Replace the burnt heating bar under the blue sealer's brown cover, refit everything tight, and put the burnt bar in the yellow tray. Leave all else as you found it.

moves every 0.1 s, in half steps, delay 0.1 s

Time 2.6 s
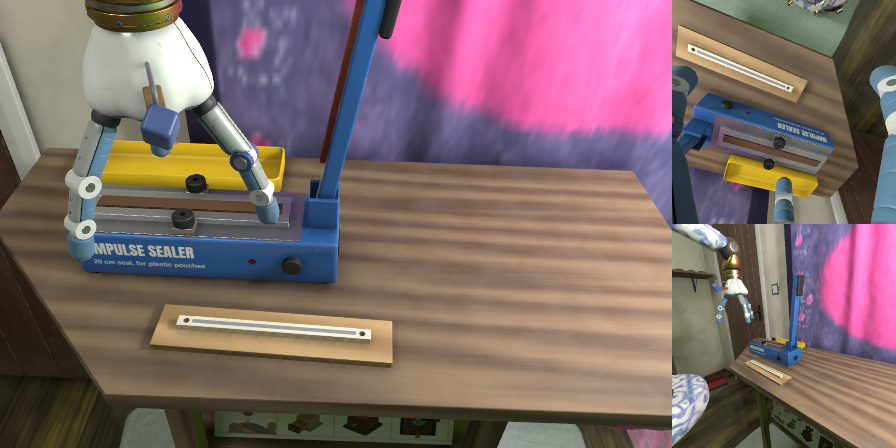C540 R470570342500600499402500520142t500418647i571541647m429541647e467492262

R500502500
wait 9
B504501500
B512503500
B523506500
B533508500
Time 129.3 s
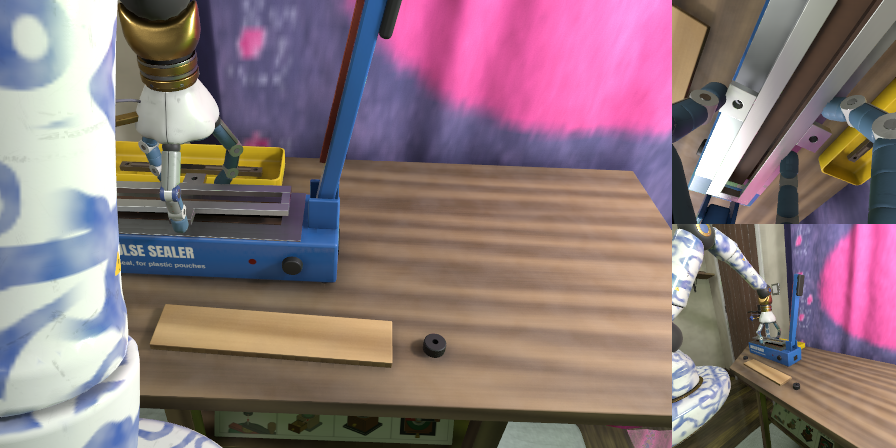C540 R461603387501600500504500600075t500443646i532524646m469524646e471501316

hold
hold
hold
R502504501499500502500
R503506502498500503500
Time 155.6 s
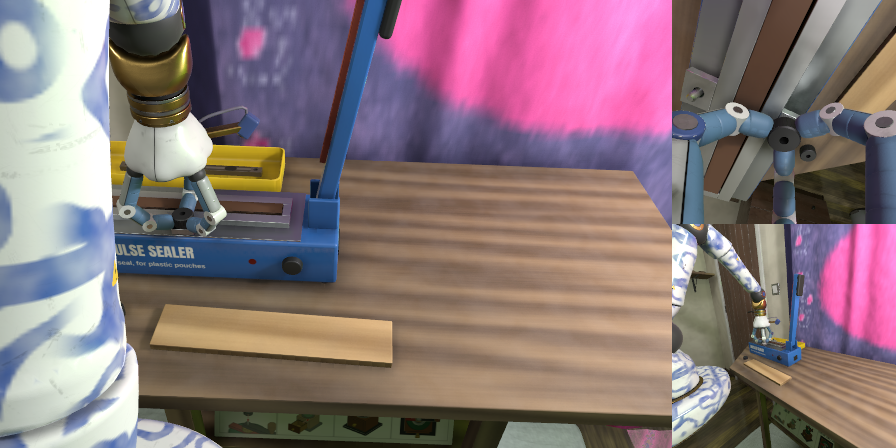C540 R460609377500600500478500402019t500482631i516509631m486508631e471499312

R500500500502606501500i490495494
R500500500500616500500t500508495i489494492m510494493
R500500500499616502500t500509494i487493491m511493492
R498500499499616502500t500510494m512493491
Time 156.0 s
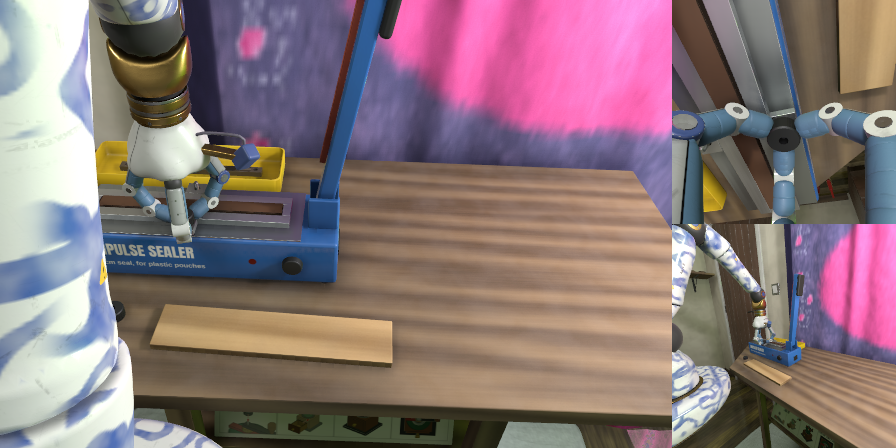C540 R461609377500600500415500447019t500482632i516509631m486508631e469498311

R498500499502618501500
R498500499502616501500
R498500499501616503500
R498500499499616502500e480498495
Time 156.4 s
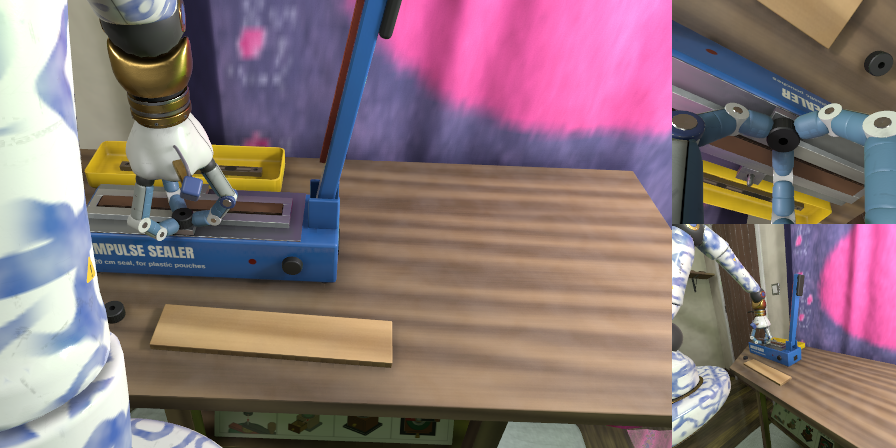C540 R461609377500600500404500527019t500482632i515509631m485508631e466498311

R498500499499618502500
R498500499499618502500
R498500499502616501500
R498500499500616500500
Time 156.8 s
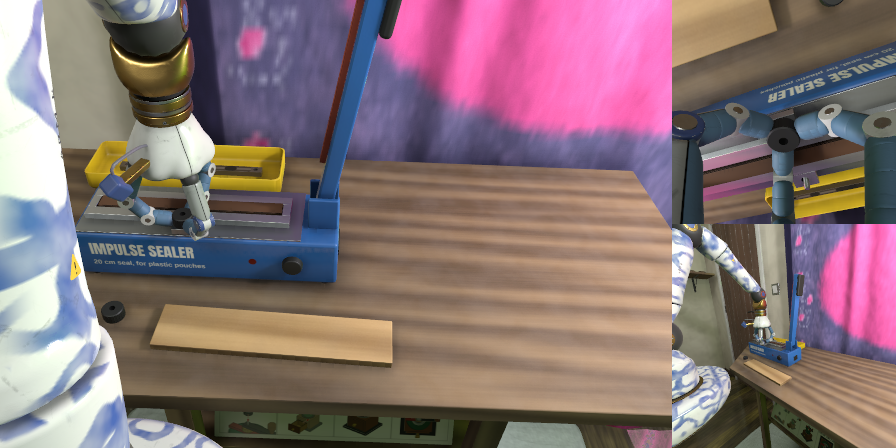C540 R461609377500600500456500590019t500482632i515509631m485508631e462498311

R497500498501616503500i489491491
R497500498501618503500
R497500498500616500500
R497500498500618500500
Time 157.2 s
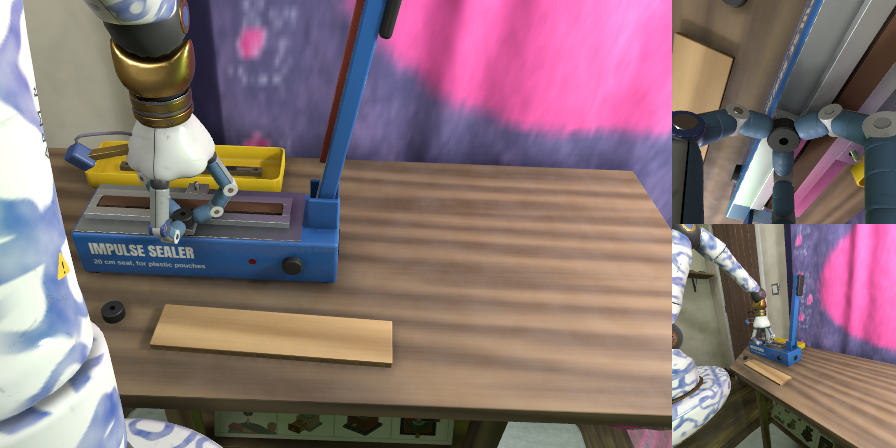C540 R461609377500600500527500596019t500482632i515509631m485508631e461498311

R497502501501618503500
R497502501501618503500
R496502500499616502500t500508495i490492492m512494492
R496502500500616500500e478500494
